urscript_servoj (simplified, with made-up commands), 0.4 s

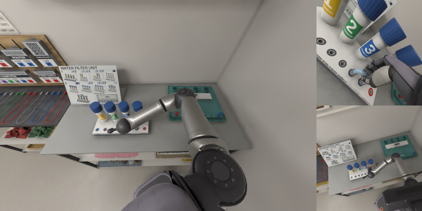R joints 83 33 72 111 -138 -88 118, 475 -60 84, 0 0 -100, 86 -50 0, 7, tips 13 28 104, 20 47 105, 5 48 105, -9 36 47. Torso joints 785. Base. Head -31 52. Camera 116 -40 691, 53 -32 -78, -51 -86 0
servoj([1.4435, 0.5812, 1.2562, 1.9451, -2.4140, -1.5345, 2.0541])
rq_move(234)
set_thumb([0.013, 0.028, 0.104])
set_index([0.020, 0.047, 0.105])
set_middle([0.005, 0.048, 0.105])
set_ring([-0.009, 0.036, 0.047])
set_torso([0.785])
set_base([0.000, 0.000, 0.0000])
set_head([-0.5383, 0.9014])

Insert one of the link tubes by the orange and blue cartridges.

servoj([1.4366, 0.5779, 1.2486, 1.9374, -2.4221, -1.5268, 2.0591])
rq_move(229)
set_thumb([0.013, 0.026, 0.104])
set_index([0.019, 0.050, 0.106])
set_middle([0.005, 0.050, 0.105])
set_ring([-0.009, 0.037, 0.047])
set_base([0.000, 0.000, 0.0002])
